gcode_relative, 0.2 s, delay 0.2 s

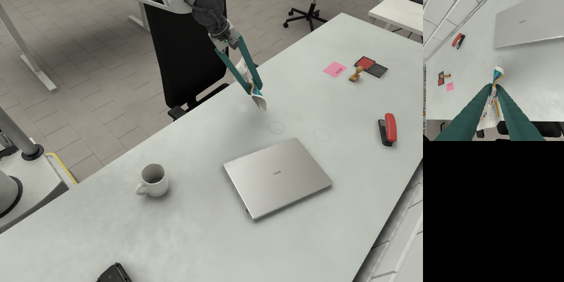R 519 997 883, 22 48 -85, -34 -78 -53, 4. Camera 943 306 1535, -41 45 -79, 70 71 4

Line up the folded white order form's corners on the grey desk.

G91 G1 X-1.0 Y11.8 Z-2.6 A7.1 B-2.8 C-0.1 S6.9
